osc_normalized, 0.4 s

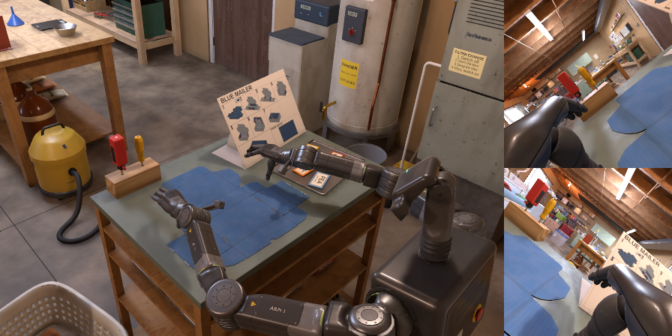R 810 -206 928, 54 8 -84, 83 12 55, 96, tips 15 -12 123, 21 106 124, 4 106 125, -13 107 122, -28 104 102. L 821 185 929, 56 -9 -83, -81 14 -56, 96, tips 15 12 123, 21 -106 124, 4 -106 125, -13 -107 122, -28 -104 102. Base. Camera -187 827 1874, 59 -59 -55, -70 -71 2

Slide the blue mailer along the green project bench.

[0.008, 0.006, -0.126, 0.000, 0.000, 0.000, -1.00, 0.000, 0.000, 0.000, 0.000, 0.000, 0.000, 0.000, 0.000, 0.000, 0.000, 0.000, 0.000, 0.000, 0.000, 0.000, 0.005, 0.008, -0.126, -0.008, -0.007, -0.001, -1.00, 0.000, 0.000, 0.000, 0.000, 0.000, 0.000, 0.000, 0.000, 0.000, 0.000, 0.000, 0.000, 0.000, 0.000, 0.000, 0.000, 0.000, 0.000]
